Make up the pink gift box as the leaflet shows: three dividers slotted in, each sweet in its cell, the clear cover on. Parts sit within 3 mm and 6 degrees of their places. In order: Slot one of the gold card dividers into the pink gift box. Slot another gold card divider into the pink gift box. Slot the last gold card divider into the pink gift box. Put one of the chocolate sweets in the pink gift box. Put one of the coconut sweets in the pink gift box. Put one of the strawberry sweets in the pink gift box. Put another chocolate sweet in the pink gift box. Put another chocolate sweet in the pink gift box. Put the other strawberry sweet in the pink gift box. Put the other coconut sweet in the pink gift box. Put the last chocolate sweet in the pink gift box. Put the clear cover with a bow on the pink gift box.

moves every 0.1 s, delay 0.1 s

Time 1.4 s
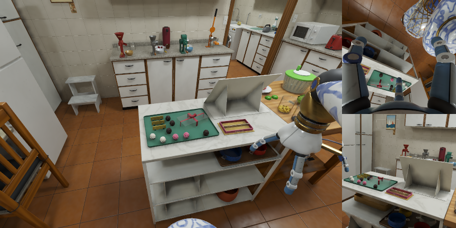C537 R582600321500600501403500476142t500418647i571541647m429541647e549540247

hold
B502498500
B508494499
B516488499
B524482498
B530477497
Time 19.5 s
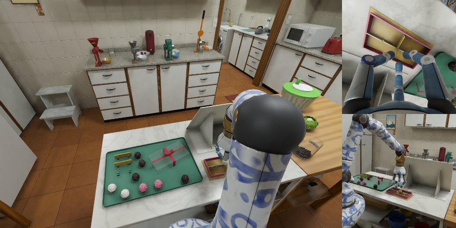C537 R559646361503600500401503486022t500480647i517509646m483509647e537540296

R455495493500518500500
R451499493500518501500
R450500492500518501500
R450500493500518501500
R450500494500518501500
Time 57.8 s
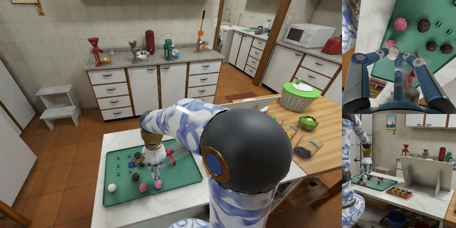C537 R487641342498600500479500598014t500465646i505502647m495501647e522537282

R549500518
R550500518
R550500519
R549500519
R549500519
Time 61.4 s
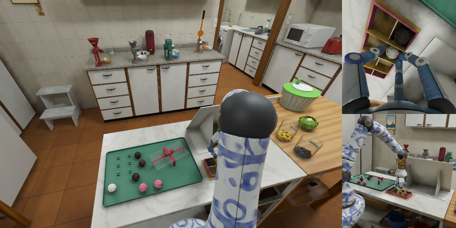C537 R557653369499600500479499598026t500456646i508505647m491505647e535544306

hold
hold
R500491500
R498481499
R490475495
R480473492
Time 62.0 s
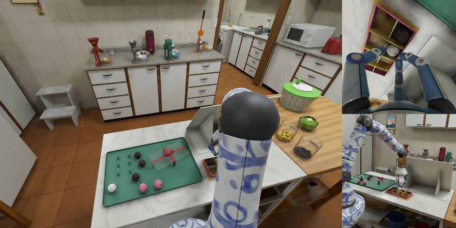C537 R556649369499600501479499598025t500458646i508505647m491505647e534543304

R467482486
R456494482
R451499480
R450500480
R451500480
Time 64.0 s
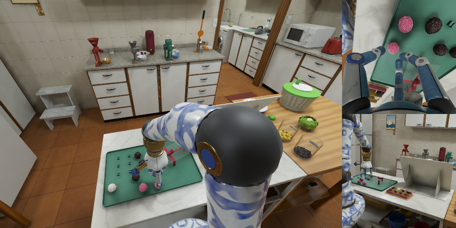C537 R486649340499600500479500598025t500458646i508505647m491505647e521537285

R500512500
hold
hold
R500500499
hold
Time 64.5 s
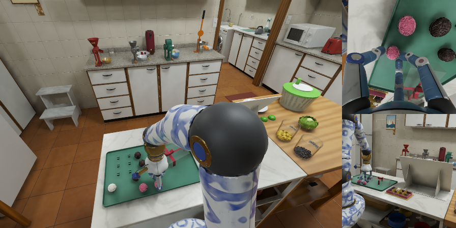C537 R486654340499600500479500598025t500458646i508505647m491505647e520538287

hold
hold
Rt500504501i495497500m505497500
hold
Rt500505500
Rt500506500
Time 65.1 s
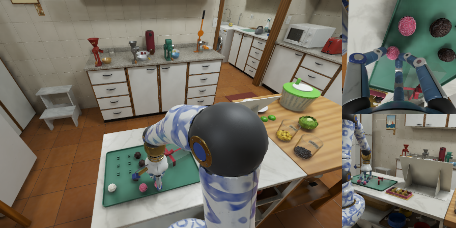C537 R486654340499600500479500598019t500461647i506503648m493503648e520538287

Rt500506499
Rt500503499i492496496m508496496
Rt500509497i485492491m515492491
Rt500514495i479488485m521489485
Rt500516495i478488484m522489484
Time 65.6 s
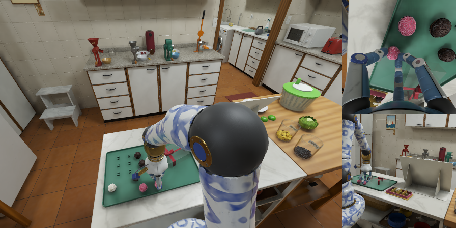C537 R486654340499600500479500598015t500465646i505502648m494502648e520538287

Ri478488484m522489484
R500499500
R500496500
R501491500
R501485501
R501480501
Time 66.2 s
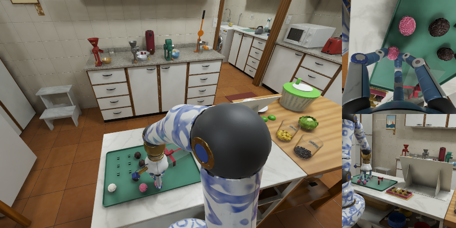C537 R486652339499600500479500598014t500466646i505502648m494501647e520538286

R509476504
R521474508
R534483513
R545494517
R549499519
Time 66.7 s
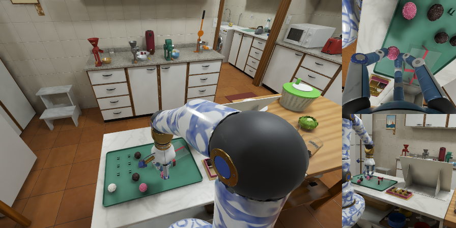C537 R495641343498600500479499598014t500466646i505501648m494501647e525536280

R549500519
R549500519
R549500519
R549500518
R548500519
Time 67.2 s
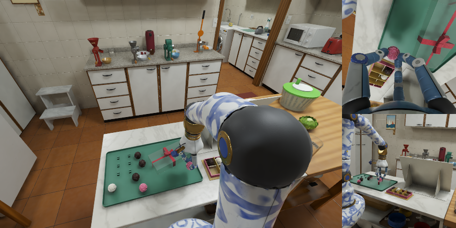C537 R522641354498600500479500598014t500466646i505501648m494501647e528537284

R548501519
R549501519
R549500519
R548500519
R543505517
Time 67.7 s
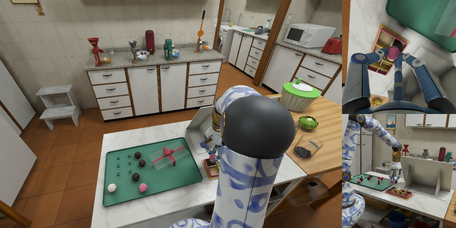C537 R549641365498600500479500598014t500466646i505501648m494501647e532540295

R536509514
R525511509
R515511506
R506506503
R502502501
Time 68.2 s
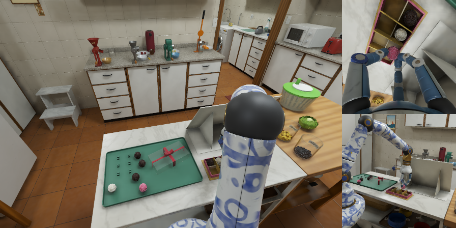C537 R567645371499600500479500598014t500466646i505501648m494501647e537545306

hold
hold
R499505500
R498511500
R499514500
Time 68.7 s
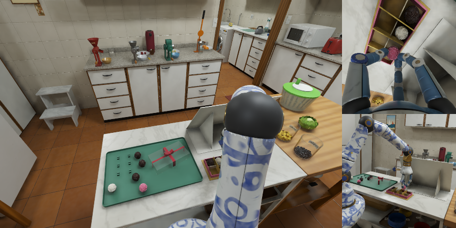C537 R567647372499600500479499598014t500466646i505501648m494501647e538545307

R500513499
R500510499
R500508500
hold
R500501500
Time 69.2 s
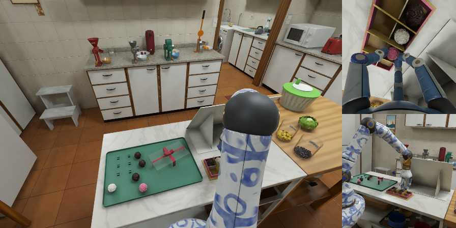C537 R567653371499600500479499598014t500466646i505501648m494501647e538547309

hold
hold
Rt500490500i503503500m497504500
hold
Rt500489500i503504500m497504500
Rt500496500
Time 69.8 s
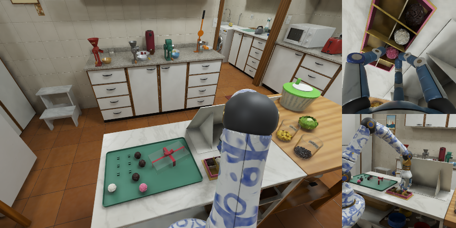C537 R567653371499600500479499598023t500457646i507503647m492504647e538547309

Rt500502500i501501499
hold
Rt500503500
hold
hold
R500491500
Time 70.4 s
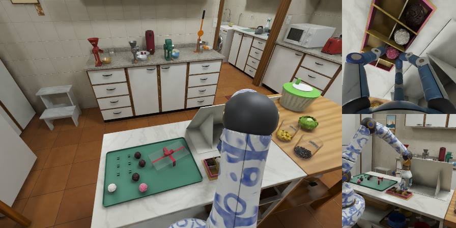C537 R567653371499600500479499598025t500458646i508505646m491505647e538547309

R498482500
R491475498
R481473496
R467482493
R455493490
